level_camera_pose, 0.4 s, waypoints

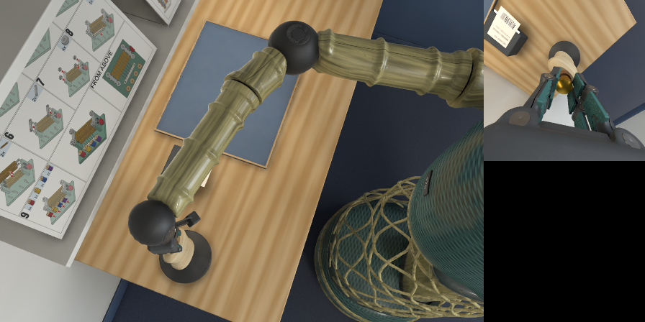R -171 1052 158, -1 100 0, 12 0 -99, 25. Base. Camera 1369, 0 95 32, 100 0 0
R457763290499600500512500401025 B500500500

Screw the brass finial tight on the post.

R457763289500600500456500410015
